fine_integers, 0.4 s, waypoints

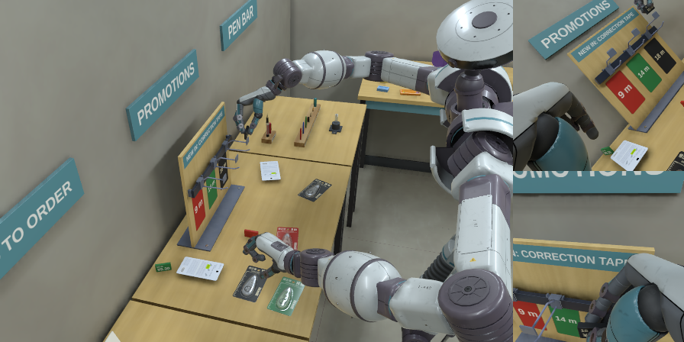R 759 -120 326, 3 54 -84, 100 -6 0, 5, tips 21 44 154, 34 66 155, 9 72 154. L 579 372 168, 54 -12 -83, -72 43 -54, 40, tips 21 -16 153, 22 -100 154, 9 -54 93. Base. Camera 247 1332 1183, 26 -79 -56, -96 -29 -4
75855,-12014,32563,-19596,-18482,-5709,474,2113,4371,15353,3372,6610,15527,881,7160,15388,57940,37206,16821,-13711,22777,-5629,4048,2143,-1603,15349,2155,-9987,15448,889,-5394,9307,0,0,0

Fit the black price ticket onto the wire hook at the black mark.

75702,-12133,32286,-20585,-17275,-5758,0,2276,4980,15211,3284,6190,15302,864,6944,15294,57934,37201,16825,-13710,22776,-5627,4050,2152,-1575,15351,2155,-10003,15449,889,-5396,9317,-1,-3,0
